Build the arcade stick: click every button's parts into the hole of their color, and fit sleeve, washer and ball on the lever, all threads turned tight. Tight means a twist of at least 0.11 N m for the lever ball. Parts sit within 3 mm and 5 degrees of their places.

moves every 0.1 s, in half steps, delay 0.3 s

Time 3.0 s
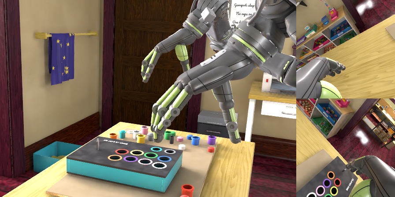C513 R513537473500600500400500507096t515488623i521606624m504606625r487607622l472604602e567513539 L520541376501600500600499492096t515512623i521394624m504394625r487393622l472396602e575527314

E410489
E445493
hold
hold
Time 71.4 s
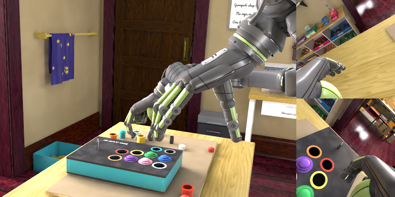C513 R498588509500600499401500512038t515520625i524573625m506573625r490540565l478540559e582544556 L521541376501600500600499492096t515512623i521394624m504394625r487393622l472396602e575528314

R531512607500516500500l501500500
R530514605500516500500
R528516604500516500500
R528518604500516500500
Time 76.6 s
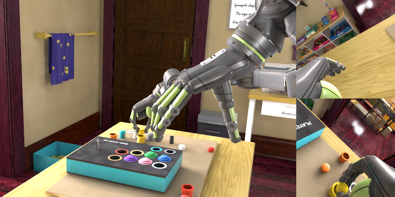C513 R498599552500600500401500516016t515532625i523563625m506562625r490543556l478542551e598545564 L520541376501600500600499492096t515512623i521394624m504394625r487393622l472396602e575528314

R502506499
R502504499
R502502499
hold
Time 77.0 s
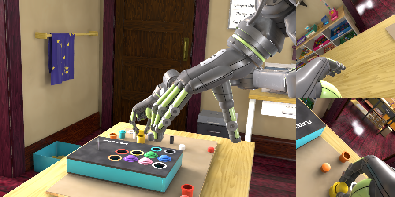C513 R498601552500600500401500516016t515532625i523563625m506562625r490543556l478542551e597546564 L520541376501600500600499492096t515512623i521394624m504394625r487393622l472396602e575528314

hold
hold
Rt500507498i500497499m500495498
Rt499500500i500499500m500499500
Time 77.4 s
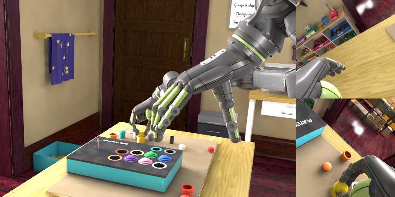C513 R498602552500600500401500516016t515532625i523563625m506562625r490543556l478542551e597546564 L520541376501600500600499492096t515512623i521394624m504394625r487393622l472396602e575528314

R503492500t500498500i500502500m500502500
R503488500t500497500i500505500m500504500
Rt500490500i500511500m500511500r500499502l500499501
R502498499t500489499i500510500m500511499r500497503l501498505
R502514499t500493499i500505500m500506499r500498506l500499503
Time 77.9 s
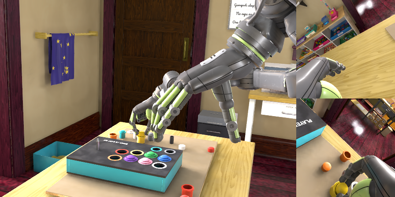C513 R498601553500600500401500516020t515529625i524564625m506564626r490543556l478542551e597546564 L520541376501600500600499492096t515512623i521394624m504394625r487393622l472396602e575528314

R503526500m500501500r500499504l500498505
R503520500l500499504
Rr500500502l501499504
Rr500500502
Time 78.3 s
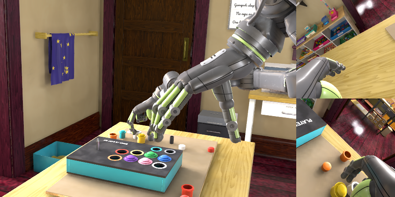C513 R498603552500600500401500516040t515519624i524574625m506574625r490540561l478541555e597546564 L521541376501600500600499492096t515512623i521394624m504394625r487393622l472396602e575528314

Rr500500502
R502498499t500504500i500495500m500495500r500500503l500500501
hold
R502500499t500504500i500495500m500495500
Rt500503500i500495500m500495500
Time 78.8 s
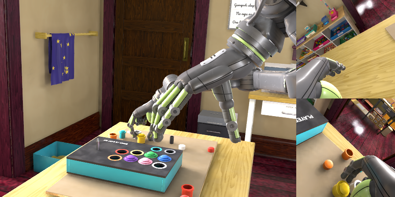C513 R498605553500600500401500516039t515519624i524574625m506574625r490540564l479539559e597547564 L520541376501600500600499492096t515512623i521394624m504394625r487393622l472396602e575528314

Rt500503500i500495500m500498500
Rt500498500i500495500m500500499
Rt500503500i500499500m500498499
R502494499t501509499i499498499m500495499r500500498l501500498
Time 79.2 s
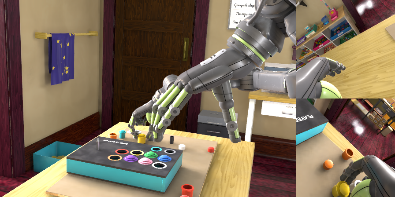C513 R498605553500600500401500516030t515523624i524568625m506568626r490540566l478539560e597547564 L520541376501600500600499492096t515512623i521394624m504394625r487393622l472396602e575528314

R502488499t501512498i499497499m500494499r500500497
R502470499t501509498m500495499r500500497l501500497e498486501
R502454493500498500500t501509498i500495499m500495498r500500497e503480503
R501444460500496500500m500494498r500500497l501500497
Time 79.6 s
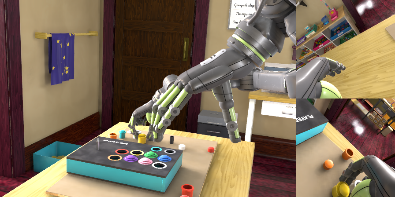C513 R498605553500600500401500516028t515523624i524566626m506567625r490540565l479539559e597547564 L520541376501600500600499492096t515512623i521394624m504394625r487393622l472396602e575528314

R500444422499492498500r500500497
R498450398500490500500t501511498r500500497l500500498
R496462392500490500500t501512497i499495498m499494497r500501497l500500498
R496474389500492500500t501513497i499494498m499493497l500500498
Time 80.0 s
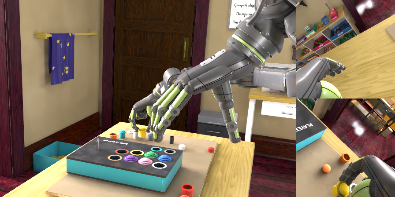C513 R498597550500600500401500515027t515524624i524566626m506567625r490540561l479539556e597544564 L521541376501600500600499492096t515512623i521394624m504394625r487393622l472396602e575528314

R496478389500492500500l500501498
R498486388500490500500r499501498e447496471
R498492390500490500500l500501499e448494468
R497498399500492500500r499501499l500501499
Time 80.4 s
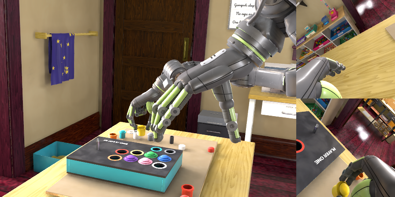C513 R497589527500600500400500508026t515524624i524565625m506566625r491541558l479539553e590543561 L520541376501600500600499492096t515512623i521394624m504394625r487393622l472396602e575528314

R499502410500492500500
R501506435499494498500
R500506459500496500500r500501499l500501500
R502504480
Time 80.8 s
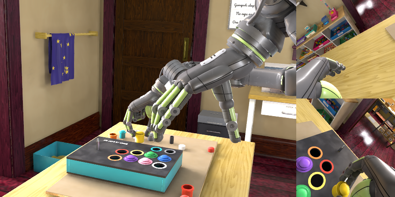C513 R496587504500600500400500501026t515524624i524565625m506566625r490542556l478541551e579543555 L520541376501600500600499492096t515512623i521394624m504394625r487393622l472396602e575528314

R503500495
hold
hold
hold
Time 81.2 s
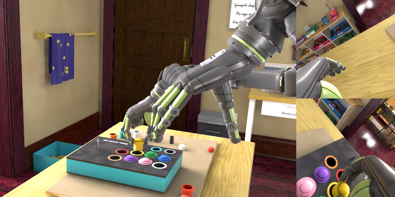C513 R496588493500600500400500498026t515524624i524565625m506566625r490542556l478542551e574544550 L520541376501600500600499492096t515512623i521394624m504394625r487393622l472396602e575528314

hold
R501498502
hold
R501498502
hold
Rt500513497
hold
R500506500
R497512500
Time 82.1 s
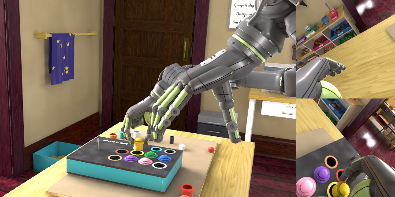C513 R496588494500600500400500498026t515524624i524565625m506566625r490543556l478542551e574544550 L520541376501600500600499492096t515512623i521394624m504394625r487393622l472396602e575528314

R497520500
R498524501
R501522502
R501514502
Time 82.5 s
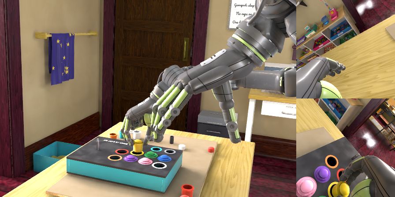C513 R495590494500600500400500498026t515525624i524565625m506566625r490543556l478542551e574545550 L520541376501600500600499492096t515512623i521394624m504394625r487393622l472396602e575528314

hold
R503500500
hold
hold
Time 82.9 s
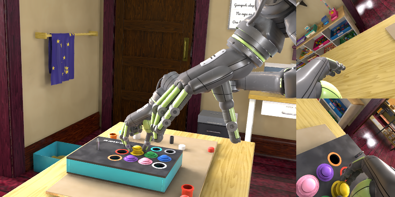C513 R495595494500600500400500498026t515524624i524565625m506566625r490543556l478542551e574547550 L520541376501600500600499492096t515512623i521394624m504394625r487393622l472396602e575528314

R501496502t500510498i499495499m501495499
R500494500t500503500i500498500m500498500
R500484500t500499500i500501500m500501500
R503476500t500498500i500503500m499502500
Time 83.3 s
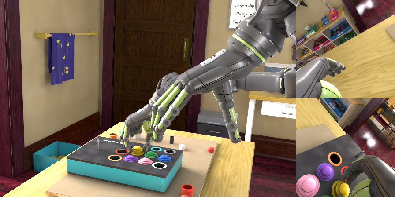C513 R495595494500600500400500498026t515525624i524565625m506566625r490543556l478542551e574547550 L520541376501600500600499492096t515512623i521394624m504394625r487393622l472396602e575528314

R503482500
hold
Rt500501500i500502500m500502500r500499502l500499501
R503498500i500502500m501502500r500499504l501498503
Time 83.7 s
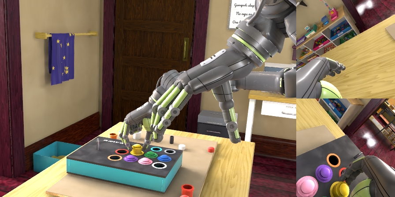C513 R495592494500600500400500498030t514522624i524567625m506568625r490543556l478542551e574546550 L520541376501600500600499492096t515512623i521394624m504394625r487393622l472396602e575528314

Rt501506500i499495500m501495500r500498510l501497508
R504500502i499495500m501495500
Rt500505500i500495500m500494500
R504500502t500504500i500495500m500494500
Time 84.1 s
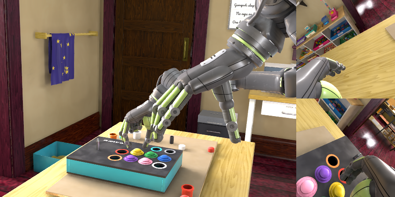C513 R495592494500600500400500498032t514523624i524570625m506570626r490542558l478541552e574546550 L520541376501600500600499492096t515512623i521394624m504394625r487393622l472396602e575528314

Rt500504500i500495500m500494500
Rt500504500i500494500m500494500
Rt500504500i500494500m500494500
Rt500505500i500494500m500494500
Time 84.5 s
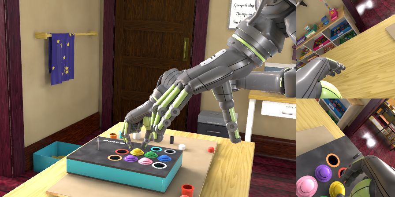C513 R495592494500600500400500498019t515529624i524563626m506563626r490540566l478539559e574546550 L520541376501600500600499492096t515512623i521394624m504394625r487393622l472396602e575528314

R503500500t500505500i500494500m500494500
R501506502t500505500i500495500
R501512502t500505500
R501522502t500505500m500499500
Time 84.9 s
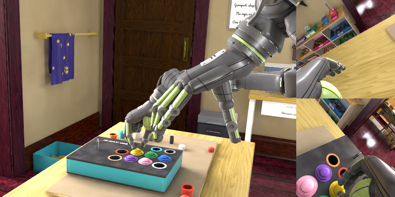C513 R495592494500600500400500498006t515534624i524556626m506555626r490540566l478539559e574546550 L520541376501600500600499492096t515512623i521394624m504394625r487393622l472396602e575528314

R504532502t500501499i500498499e499506498
R504542502t500507497i499496498m500498499r500500499
R504548502t501508497m500498499r500500497l501501498
R505546503
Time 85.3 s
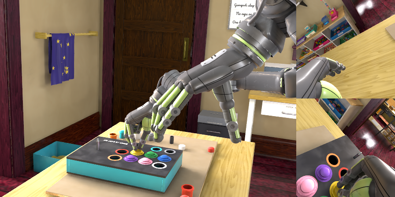C513 R495593494499600500400499498000t515538625i524551626m506550625r490540566l478539559e574547550 L521541376501600500600499492096t515512623i521394624m504394625r487393622l472396602e575528314

Rt501508498r500500497l501500497
R504546505r500501498l500500498
hold
R504540505r500501499l500501499
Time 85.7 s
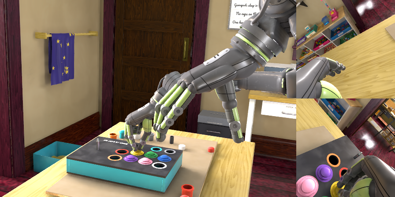C513 R495594494497600500400497498000t514538624i524551625m506548624r490540564l479539558e574547550 L521541376501600500600499492096t515512623i521394624m504394625r487393622l472396602e575528314

R504510505t501502499i500502500m500505501r500500501l500501500
R510478510501502494500t501490500i500513501m501517502r500500502l500500502
R532466536500510497500t500482501i499519500m501522502r500498503l500500503
R559466565500520500500t500483501i500517500m500518501r500499503l500500502
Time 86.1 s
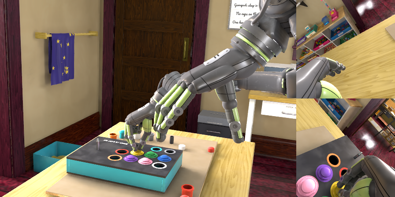C513 R495594494498600500400498498000t514538624i524551625m506548624r490541562l479540556e574547550 L521541376501600500600499492096t515512623i521394624m504394625r487393622l472396602e575528314

R577484581501524502500t500490500i500510499r500500502l500500502
R579498583500526500500
R573510582500526500500r500500501
R569516580500524500500m500501499l501499500
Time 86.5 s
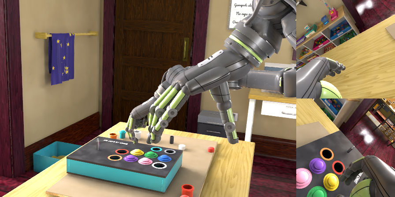C513 R501589501501600500400501506030t515524625i524569626m507570626r490540565l478540558e580544555 L520542376501600500600499492096t515512623i521394624m504394625r487393622l472396602e575528314

R568522579500524500500l501499500
R569526578499526498500
R571532576500526497500
R567538572502524499500
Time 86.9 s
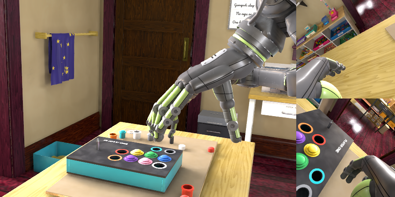C513 R517591519500600500403500524038t515520624i524573625m507573626r490540566l478539559e599543565 L521541376501600500600499492096t515512623i521394624m504394625r487393622l472396602e575528314

R555538561500520500500
R540534545500516500500
R522520523
hold
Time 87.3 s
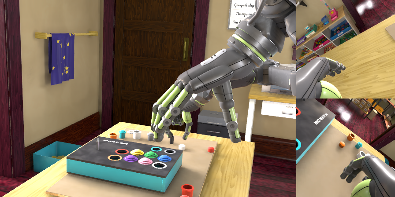C513 R531598535500600500409500542038t515520624i524573625m507574625r490540566l479539559e617541569 L521541376501600500600499492096t515512623i521394624m504394625r487393622l472396602e575528314

hold
R499498498
R499500498500502500500t500505500i500496500m500496500
R497516497
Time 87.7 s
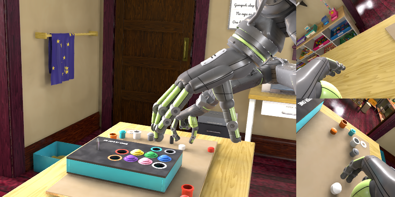C513 R537603542500600500412500548038t515520624i524573625m507574625r490540566l479539559e624540570 L521541376501600500600499492096t515512623i521394624m504394625r487393622l472396602e575528314

R496530495t500505500i500496500m500496500
R496528495t500504500i500496500m500496500
R499518498t500504500i500496500m500496500
Rt500504500i500496500m500496500
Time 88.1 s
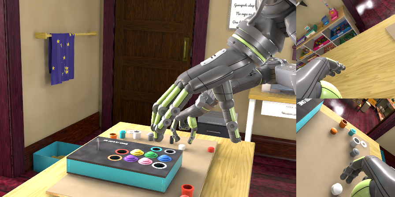C513 R536604541500600500413500549031t515524624i524570625m507571625r490540566l479539559e622540570 L521541376501600500600499492096t515512623i521394624m504394625r487393622l472396602e575528314

Rt500504500i500496500m500496500
R502498499t500504500i500496500m500496500
R502494499t500499500i500495500m500495500
R502474499t500504499i499499500m500499500
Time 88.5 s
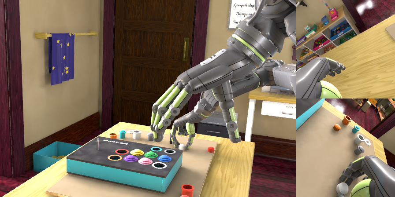C513 R536609541500600500413501549022t515529624i524565625m507566625r490540566l479539559e621541569 L520541376501600500600499492096t515512623i521394624m504394625r487393622l472396602e575528314

R495454504t501510497i499498499m500498498r500501498l500501498
R464448519500506500500t502517495i499496498m499496497r500500497l501500497
R428456539500514500500t501514496i499494498r500500497l501500497
R407470548500516500500i499493498m500493498r500500497l501500498e428508492
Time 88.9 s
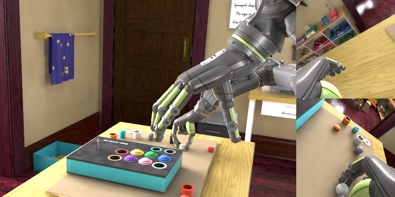C513 R536607541500600500413500549019t515528625i524562626m507563626r490540566l479539559e621541569 L520541376501600500600499492096t515512623i521394624m504394625r487393622l472396602e575528314

R403480552500518500500m500493498r500500497l500500498
R403488552501518502500r500500497l500500498
R406496549501516502500r500500497l500500498
R413502546501516502500
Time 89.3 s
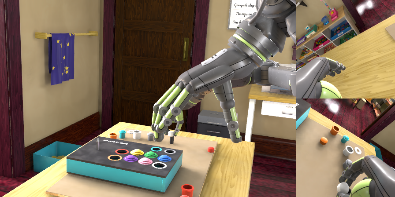C513 R523598548501600500417501555016t515532624i524563625m506564625r490540562l479539556e612542568 L521541376501600500600499492096t515512623i521394624m504394625r487393622l472396602e575528314

R424506540501514502500r500501497l500501498
R445508530501510502500
R464508519501506502500
R485504510501504502500r499501499l500501499
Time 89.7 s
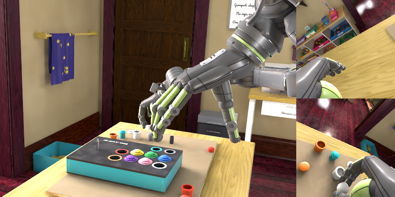C513 R502597559501600499424501565016t515532624i524562625m506564625r490540559l479539554e596544564 L520541376501600500600499492096t515512623i521394624m504394625r487393622l472396602e575528314

R497500503
hold
Rr500502499l500501499
hold
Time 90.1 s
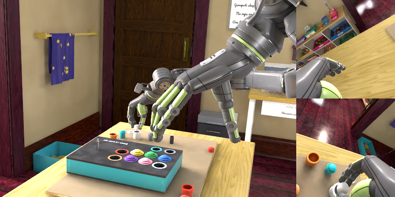C513 R493599563501600500428501569016t515532624i524562625m506564625r490541557l479541552e588546560 L520541376501600500600499492096t515512623i521394624m504394625r487393622l472396602e575528314

hold
hold
R503498497
hold
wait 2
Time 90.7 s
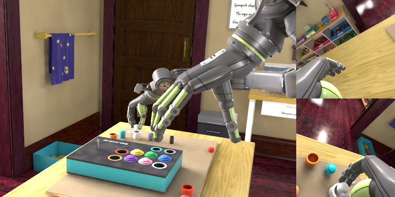C513 R493599563500600500428500569016t515532624i524562625m506564625r490543556l478542551e588546560 L520541376501600500600499492096t515512623i521394624m504394625r487393622l472396602e575528314

R503502500
R503506500
R503508500
R501506502t499512497m500493497e500496500
R502504499
